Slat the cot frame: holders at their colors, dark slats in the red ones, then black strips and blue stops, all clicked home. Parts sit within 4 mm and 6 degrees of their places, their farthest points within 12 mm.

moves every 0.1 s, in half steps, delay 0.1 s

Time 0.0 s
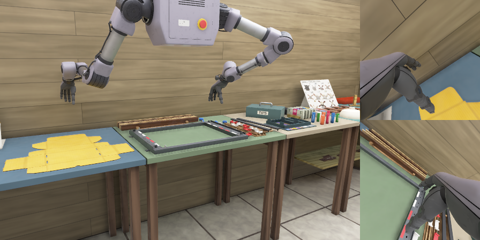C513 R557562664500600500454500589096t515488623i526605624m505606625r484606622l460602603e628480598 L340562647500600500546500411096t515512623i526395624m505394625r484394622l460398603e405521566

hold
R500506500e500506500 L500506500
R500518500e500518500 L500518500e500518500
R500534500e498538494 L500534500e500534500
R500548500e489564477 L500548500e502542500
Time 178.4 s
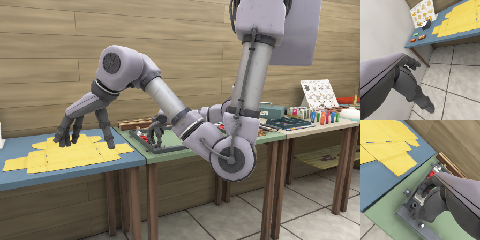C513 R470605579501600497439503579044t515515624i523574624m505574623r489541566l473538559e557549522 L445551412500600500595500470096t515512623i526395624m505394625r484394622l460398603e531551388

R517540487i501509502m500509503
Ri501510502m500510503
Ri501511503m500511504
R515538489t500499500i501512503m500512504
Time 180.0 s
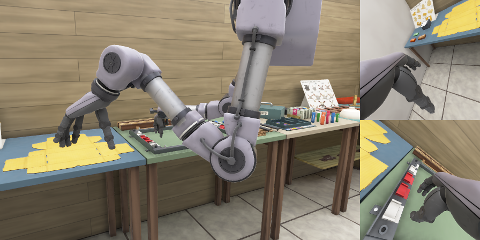C513 R474596596498600505466494594053t515513624i524581625m505581625r489541566l473538559e555547530 L446551412500600500596500470096t515512623i526395624m505394625r484394622l460398603e531551388

hold
hold
B501498498
B504491491
B508481482
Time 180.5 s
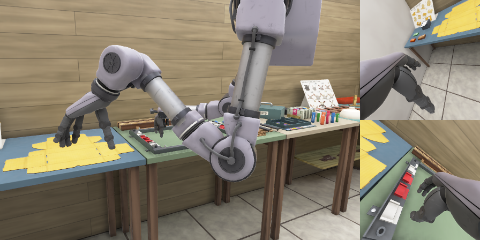C513 R474596597498600506466494594052t515513624i524581625m505581625r489541566l473538559e555547531 L446551413500600500595500470096t515512623i526395624m505394625r484394622l460398603e531551388

B512470473
B516461464
B519452456
B521447451
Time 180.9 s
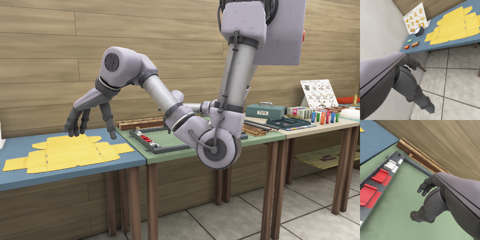C513 R486596620499600506474494596052t515513624i524581625m505581625r489541566l473538559e560547544 L442551439500600500592500462096t515512623i526395624m505394625r484394622l460398603e526551404

B523441445
B525437442
B525436441
B525435441
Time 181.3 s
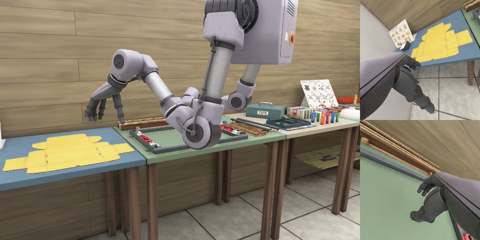C513 R513596658499600506490494599052t515513624i524581625m505581625r489541566l473538559e573547571 L440551486500600500585500447096t515512623i526395624m505394625r484394622l460398603e517551437

B524437442
B523441445
B521448451
B518454457
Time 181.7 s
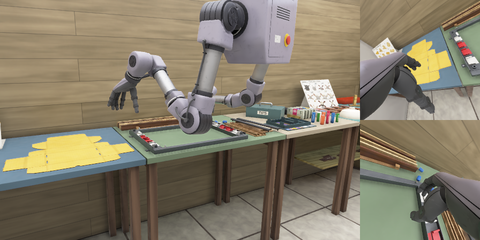C513 R548596693500600506507494600052t515513624i524581625m505581625r489541566l473538559e592547597 L447551536500600500575500434096t515512623i526395624m505394625r484394622l460398603e515551475

B515461464
B512471473
B508481482
B504492492
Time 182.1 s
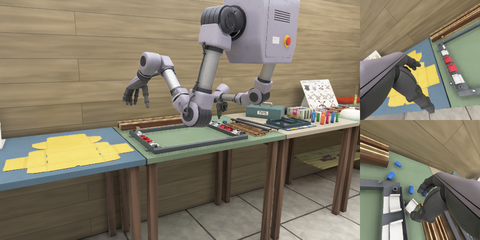C513 R571596710501600506517494598052t515513624i524581625m505581625r489541566l473538559e607547612 L455551564500600500568500427096t515512623i526395624m505394625r484394622l460398603e517551499

hold
hold
hold
hold
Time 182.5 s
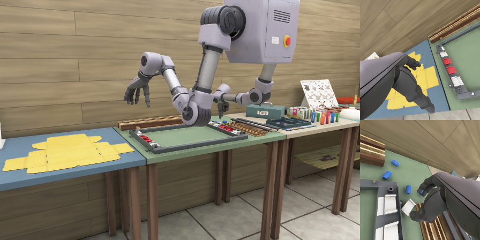C513 R572596711501600506517494598052t515513624i524581625m505581625r489541566l473538559e609547614 L455551565500600500568500426096t515512623i526395624m505394625r484394622l460398603e517551502

hold
hold
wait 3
R500508500
R500518500
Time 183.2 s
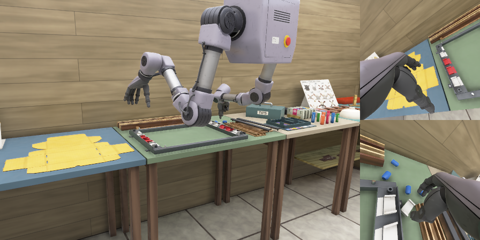C513 R572596711501600506517494598052t515513624i524581625m505581625r489541566l473538559e609547614 L455551565500600500568500426096t515512623i526395624m505394625r484394622l460398603e517551502

R498532498500502500500
R498540498
R498544498
R500540500
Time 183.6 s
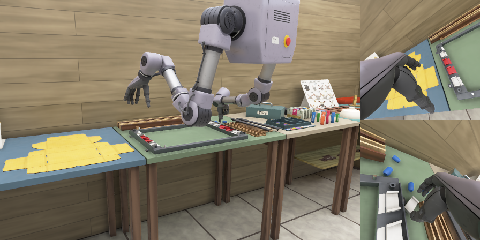C513 R572603711501600506518494598052t515513624i524581625m505581625r489541566l473538559e607547614 L455551565500600500568500426096t515512623i526395624m505394625r484394622l460398603e517551502

R500530500
R500518500
hold
hold
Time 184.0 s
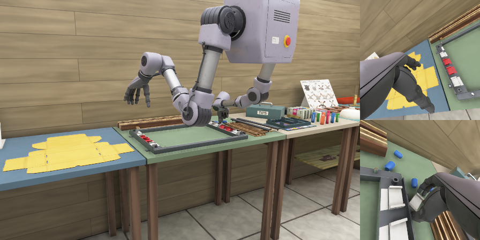C513 R572609711501600506518494598052t515513624i524581625m505581625r489541566l473538559e606546614 L455551565500600500568500426096t515512623i526395624m505394625r484394622l460398603e517551502

hold
hold
hold
R498500500
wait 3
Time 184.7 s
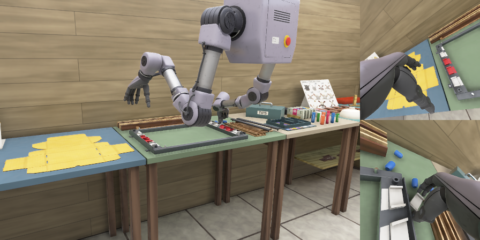C513 R572609711501600506518494598052t515513624i524581625m505581625r489541566l473538559e606546614 L455551565500600500568500426096t515512623i526395624m505394625r484394622l460398603e517551502

Rt500503500i500496500m500496500
Rt500505500i500495500m500495500
Rm500495500
Rt500499500i500500501m500495500
Rt500499500m500495500
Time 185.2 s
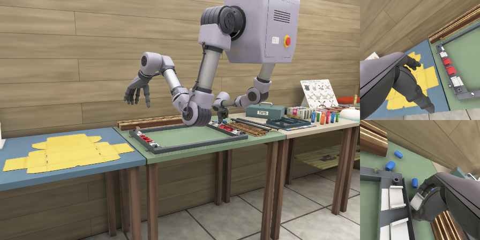C513 R571609711501600506518494598045t515516624i523578625m505575625r489541566l473538559e606546614 L455551565500600500568500426096t515512623i526395624m505394625r484394622l460398603e517551502

Rm500495500
Rt500509499i500496499m500498499
Rt502524496i499488498m500492497r500500498l500500498
Rt503537489i499482496m500485494r500500497
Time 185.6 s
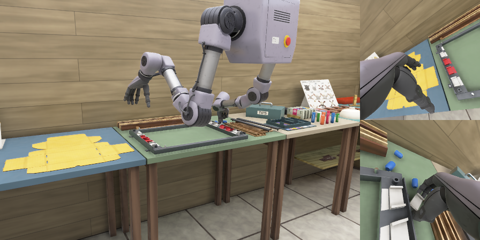C513 R571609711501600506518494598044t515516624i523576626m505573625r489541566l473538559e606546614 L455551565500600500568500426096t515512623i526395624m505394625r484394622l460398603e517551502

Rt504538488i499481496m500482494l500500497
R500496500t504538487i498479495m500480493r500500497
R500484498r500500497l500500498
R498462498500498500500l500500498
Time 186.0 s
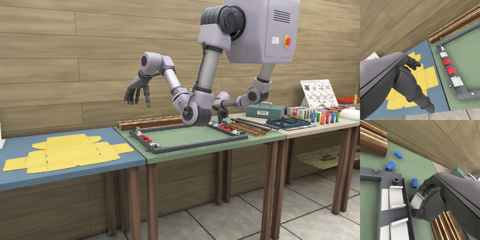C513 R571608711501600506518494598040t514519624i523575625m505573625r489541562l473538556e606546614 L455551565500600500568500426096t515512623i526395624m505394625r484394622l460398603e517551502

R494436496500494500500r500501497l500500498
R483430487500486500500
R469444476500474500500r500501497l500501498
R462468468498466500500
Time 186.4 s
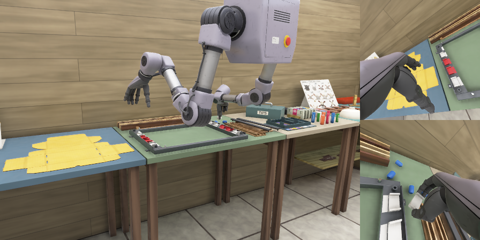C513 R569596709501600506511494599040t514519624i523575625m505573625r488542558l473538554e608547612 L455551566500600500568500426096t515512623i526395624m505394625r484394622l460398603e517551502

R460486468498462500500
R465496474498468500500r500501499l500501498
R473500481500476500500
R483500489500486502500
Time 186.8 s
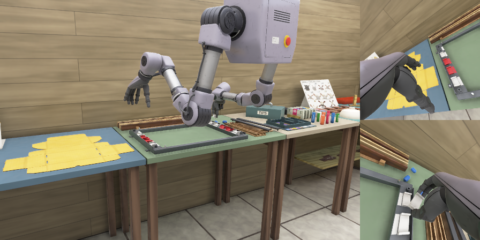C513 R562593703500600505489495599040t514519624i523575625m505573625r488542557l473539552e609549608 L455551565500600500568500426096t515512623i526395624m505394625r484394622l460398603e517551502

hold
R500500500
hold
hold
B501502504
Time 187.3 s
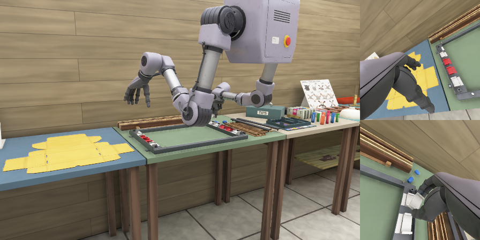C513 R560593702499600505483495598040t514519624i523575625m505573625r488543556l472539551e609549607 L455551565500600500568500426096t515512623i526395624m505394625r484394622l460398603e517551502

B504508514
B509517528
B514526542
B517534554
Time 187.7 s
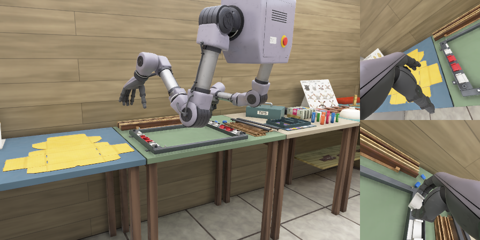C513 R546593699498600505477495597040t514519624i523575625m505573625r488543556l472539551e602549607 L449551557500600500572500430096t515512623i526395624m505394625r484394622l460398603e515551498

Rt506538487l500501500 B520540565
B521544572
B522546576
B522546576
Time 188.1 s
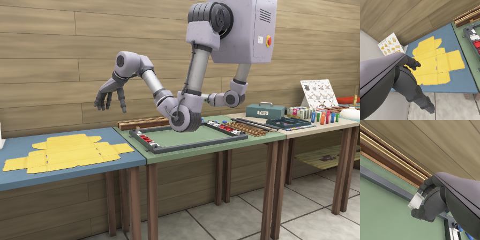C513 R498593683498600505459495591040t515519624i523575625m505573625r488543556l472540551e573549603 L430551525500600500584500445096t515512623i526395624m505394625r484394622l460398603e506551481

B522544572
B520540565
B516533554
B513525543
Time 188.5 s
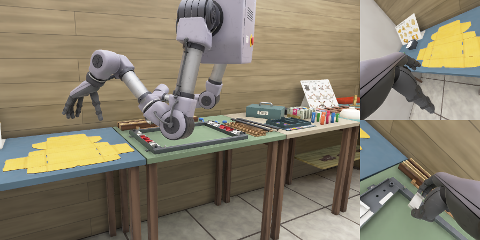C513 R450593656497600504441495581040t515519624i523575625m505572625r488543556l472540551e539549593 L416551487500600500593500463096t515512623i526395624m505394625r484394622l460398603e500551459

B509517530
B505509515
hold
hold
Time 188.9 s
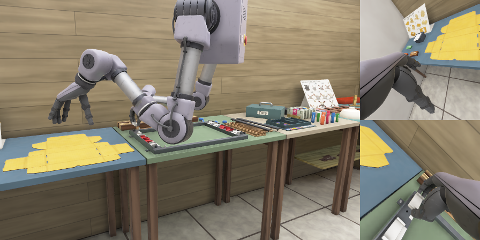C513 R435593643496600504436495576040t515519624i523575625m505572625r488543556l472540551e525549586 L413551473500600500596500471096t515512623i526395624m505394625r484394622l460398603e499551449

hold
hold
hold
hold
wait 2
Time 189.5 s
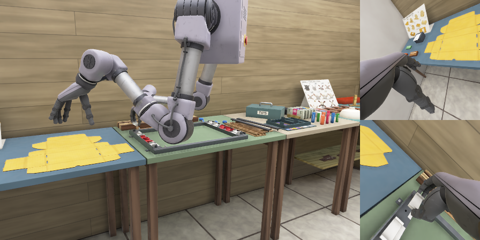C513 R435593644496600504436495576040t515519624i523575625m505572625r488543556l472540551e525549586 L413551474500600500596500470096t515512623i526395624m505394625r484394622l460398603e499551450

hold
R500512500500502500500
R500526500500504500500
R502540500502504500500
R502548502502504500500t503538487
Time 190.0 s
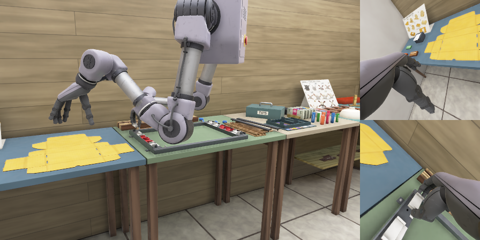C513 R435597644496600504437495577040t515519624i523575625m505572625r488543556l472540551e525549586 L413551474500600500596500470096t515512623i526395624m505394625r484394622l460398603e499551450

R502542500
R500528500
R500516500
R500512500
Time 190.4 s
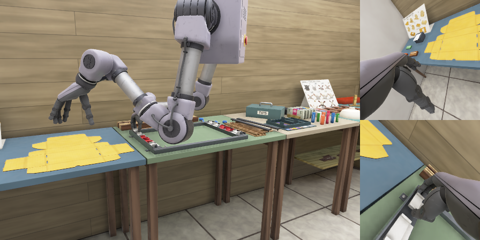C513 R436604644496600505438494578040t515519624i523575625m505572625r488543556l472540551e524549585 L413551474500600500596500470096t515512623i526395624m505394625r484394622l460398603e499551450

hold
hold
R500504498t503530492i499485497m500486495
R500502500500500500500t501511499i500495500m500495499
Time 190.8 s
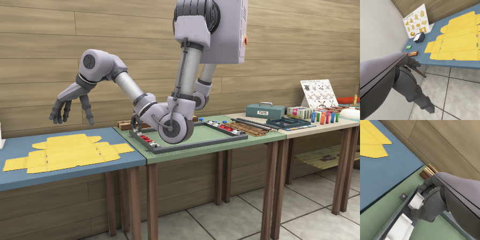C513 R436604644496600505438494579040t515518624i523575625m505572625r488543556l472540551e524549585 L413551474500600500596500470096t515512623i526395624m505394625r484394622l460398603e499551450

R500500500t500499500i500501500m500500501
Rm500501500
R500500498i500501500
R500498498t500500499i500501500m500502500
R500492498t500498500i500503500m500504500
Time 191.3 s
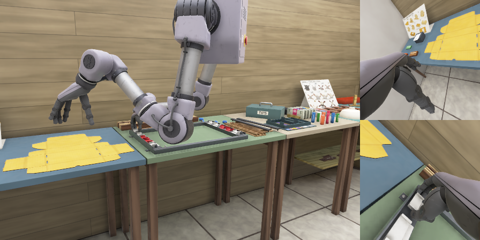C513 R436604645496600505439494579044t515515625i523577626m505573625r488543556l472540551e524549585 L413551474500600500596500470096t515512623i526395624m505394625r484394622l460398603e499551450

R500488500t500495500i500505500m500506500r500499503l500499502
R500482500t500498500m500505500r500498506l500499504
R502480498498500498500t500501500i500501500m500502500r500498507l500499504
R507480490492500494500i500498500r500499505l500499505
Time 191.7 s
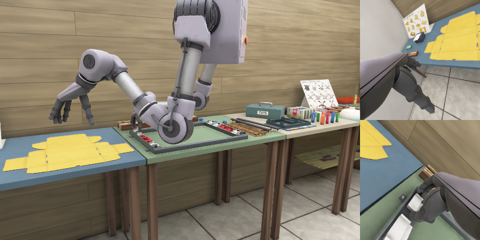C513 R436602644496600505438494579053t515512624i524582626m505579625r488541559l472539553e525549585 L413551474500600500596500470096t515512623i526395624m505394625r484394622l460398603e499551450

R509482482483500487500i500497500r500499504l500499504
R513486475477500483500l500499503
R513490475477500483500l500499502
R509496482485500487500
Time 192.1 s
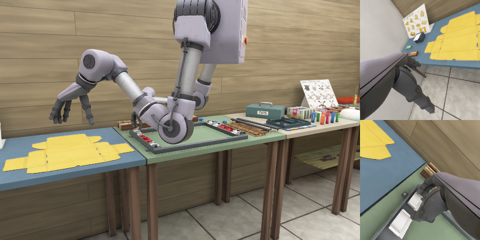C513 R438598640504600494439507579050t515514624i523579626m505579625r489540565l473538558e523549586 L413551474500600500596500470096t515512623i526395624m505394625r484394622l460398603e499551450

hold
R500500500
hold
hold
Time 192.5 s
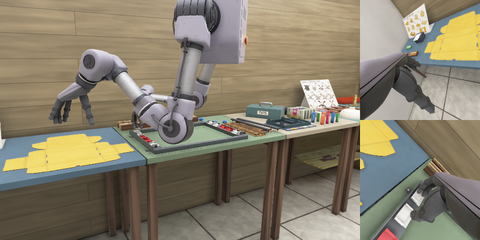C513 R439598638510599488439516578050t515514624i523579626m505579625r489540566l473537559e522548587 L413551474500600500596500470096t515512623i526395624m505394625r484394622l460398603e499551450

hold
hold
R500500502
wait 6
R502504500
R502508500
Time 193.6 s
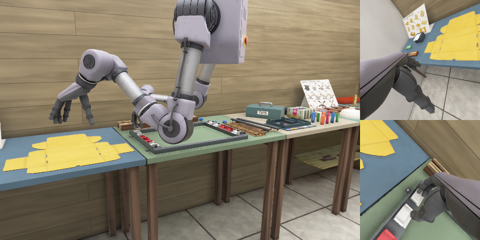C513 R439598638509599488439516578050t515514624i523579626m505579625r489540566l473537559e522548587 L413551474500600500596500470096t515512623i526395624m505394625r484394622l460398603e499551450

R502516498500498500500
R500520498
R502522498
R502520498
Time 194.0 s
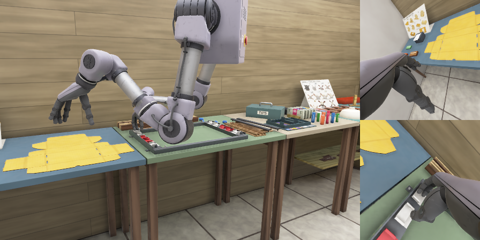C513 R440601638510599488439516577050t515514624i523579626m505579625r489540566l473537559e522548587 L413551473500600500596500470096t515512623i526395624m505394625r484394622l460398603e499551450

R502522498
R506528494
R510534493i500501500
R513536491
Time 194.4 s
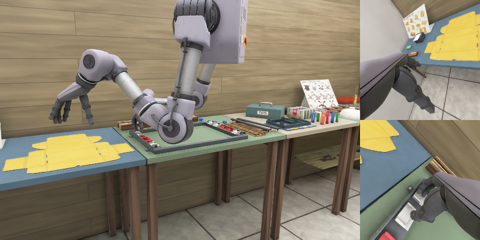C513 R439604638508599489438514578047t515514624i523577625m505577625r489540566l473537559e522548586 L413551474500600500596500470096t515512623i526395624m505394625r484394622l460398603e499551450

R515538489m500503501
R517538487i500505501m500505502
R517538485i501506502m500506502
R517538485i501507502m500508503
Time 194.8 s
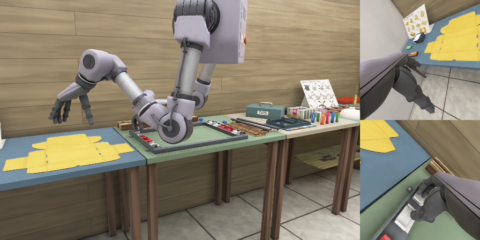C513 R439604639506599491438511578045t515515624i523574624m505574624r489540566l473537559e523549586 L413551474500600500596500470096t515512623i526395624m505394625r484394622l460398603e499551450

Ri501508502
Ri501509502m500509503
Ri501510502m500510503
Ri501511502m500511503 Lm500507500r500502500
Ri501512502m500512503 Lm500533494r502520501l502508504
Ri501513502m500513503 Lm500555473r504552487l508536505
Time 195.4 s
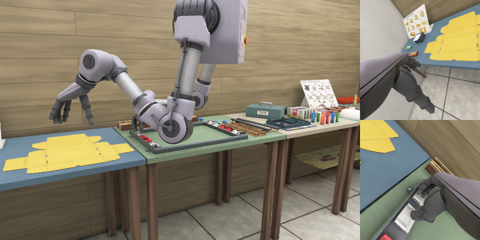C513 R439604639506599491438511578045t515515624i523575624m505575624r489540566l473537559e523549585 L413551474500600500596500470096t515512623i526395624m505395625r484394622l460398603e499551450

Li500501500m500550457r505561457l512560485
Ri501514502m500514503 Lm500527461r503541447l510552457
Ri501514502 Lr500513461l505526455
Ri501515502m500515503 Lm500503492
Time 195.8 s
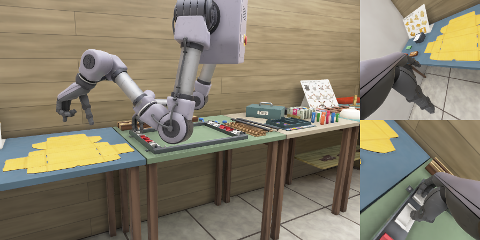C513 R439604639506599491438510578046t515515624i523575625m505576624r489540566l473537559e524549585 L413551474500600500596500470071t515512623i526396625m505456581r489460575l473463577e499551450

Ri501516502 Lm500500495r500500495l500499491
R515538489m500515503 Lm500500496l500499496
R513530489i502517501m500514503
R511518491
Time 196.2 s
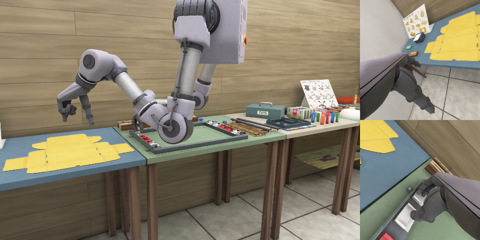C513 R439604639506599491438510578047t515515624i523575626m505578625r489540566l473537559e524549585 L413551474500600500596500470071t515512623i526396624m505456575r489460566l473463561e499551450

R506494494i502517500
R502470500
R496454504i500503499m500505501
R496452504i499490499m500492499
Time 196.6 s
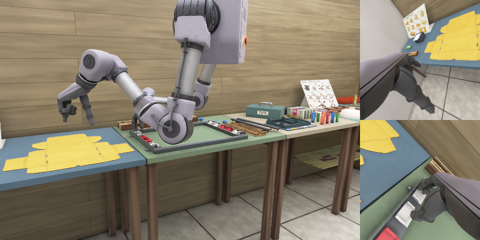C513 R440601638509599489438514578061t515515624i525592626m505590628r489540566l473537559e523549586 L413551473500600500596500470071t515512623i526396624m505457574r489460566l473462560e499551450

R500474500i499487499m500489498
Rm500490498
hold
hold
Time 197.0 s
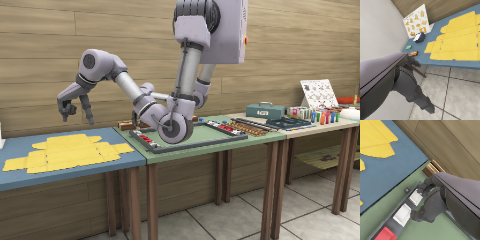C513 R440595638509599488439515577050t515514624i523580625m505580626r489540566l473537559e522548587 L413551474500600500596500470071t515512623i526396624m505457574r489460566l473462560e499551450

hold
Rt499498501i500503501m500495498
Rt499490501i501512502m500479487
Rt500480500i502520500m500471472
Rt500478498i502520498m500474459
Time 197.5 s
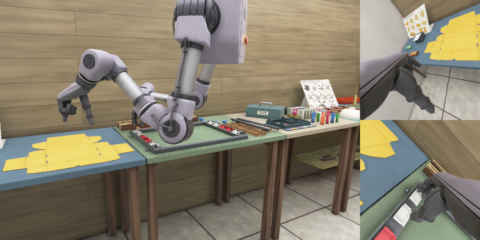C513 R440595638510599488439516577053t514508625i524588627m505564617r489540566l473537559e522548587 L413551474500600500596500470071t515512623i526396624m505457574r489460566l473462560e499551450

Rt500483498i501513498m500485467
hold
Rm500498493
Rm500500495
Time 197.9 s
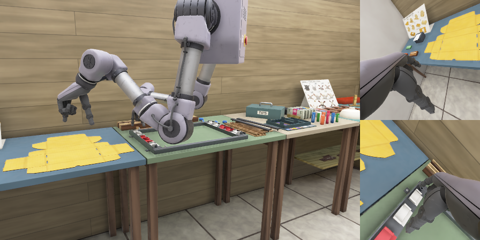C513 R440595638510599488439516577071t514488623i526605625m505543579r489540566l473537559e522548587 L413551474500600500596500470071t515512623i526396624m505457574r489460566l473462560e499551450

Rm500501496
R500498500t501502501i500496501 L500502500t500498500i499506501
R500494500t500505501i499493501 L496508502t500495501i499509501
R500488500t500508502i499490501 L490518505502500500500t500492501i499511501
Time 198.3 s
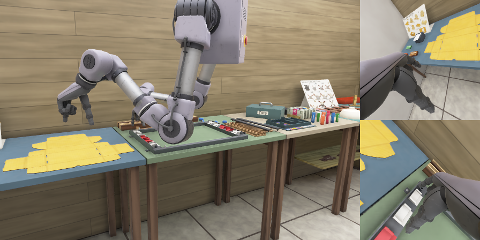C513 R440594638510599488439516577069t515488623i526602625m505544574r489540566l473537559e522548587 L413551474500600500596500470068t515511623i525399625m505457574r489460566l473462560e499551450

R500480500t500510501i499490500 L483530511504500500500t500491501i499510500
R500474500t500511501i499490500 L479538515506500500500t500490500i499510500
R500476500i499490500 L481534513t500490500i499511500
R500484500i499490500 L485524509502500502500t500489500i499511500
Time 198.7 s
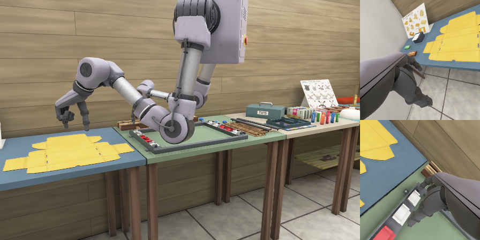C513 R440590638509599488439515577050t515501626i524589626m505544574r489540566l473537559e522548587 L410558476500600503595501470049t515499624i524413626m505457574r489460566l473462560e500552451

R500492500t500503498i499489500 L492510504502500502500t500489500i499511500
Rt500506499i499489500 L498504502t500489500i499511500
Rt500509500i499489500 Lt500489500i499511500
Rt500510500i499490500 Lt500491500i499511500
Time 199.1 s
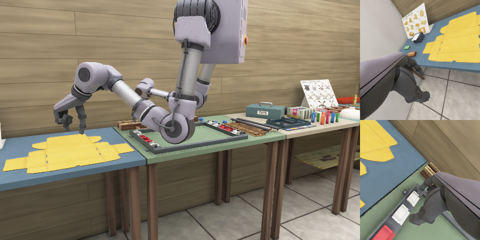C513 R440588638510599488439515577037t515507624i523575626m505544574r489540566l473537559e522548588 L408560477499600504595502470029t515486624i523427626m505457574r489460566l473462560e500552452

Rt500510500i499490500 Lt500492500i499511500
Rt500509500 Lt500491500i500505500
Rt500509500i499493500 Lt500490500i500504500
Rt500510500 Lt500500499i500503500
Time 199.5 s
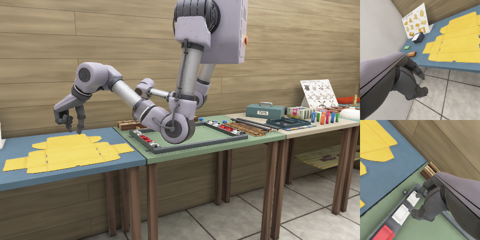C513 R440588638510599488439516577020t515519625i522564626m505544574r489540566l473537559e522548588 L408560477499600504595502470012t515475624i522438626m505457574r489460566l473462560e500552452

Rt500511500 Lt501490497i499514495m500500498r500500498l500500499
Rt500503499i500497498 Lt500499500i500501500m500499500r500499500l500500499 B500499499
Rt501511497i499488495m500500498r500501499l500500499 Lt499498501i500496501m500500501l500500501 B503496492
Rt500502500i500501500m500499500r500500501l500500501 Lt499500501m500500501r500500501l500500501 B508490482
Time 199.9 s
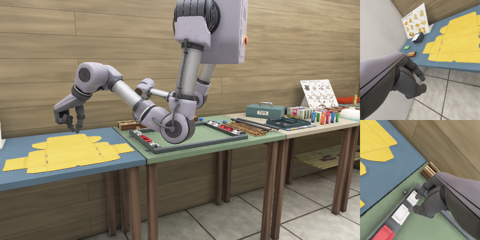C513 R440589638510599488439516577007t515529624i521558625m505544574r489540566l473537559e522548588 L408560477499600504595502470003t516469623i521445624m505456574r489460565l473462559e500552453

Rt500502501m500500501r500500501l500500501 Lt500496499i500503498 B513483469
Rt500502500i500501501m500500501r500500501l500501500 Lt500499500i500499500 B517476458
Rt500501500i500503500l500500499 Lt500499500 B521470448
Ri500502500 Lt500500501i500497501 B524465440
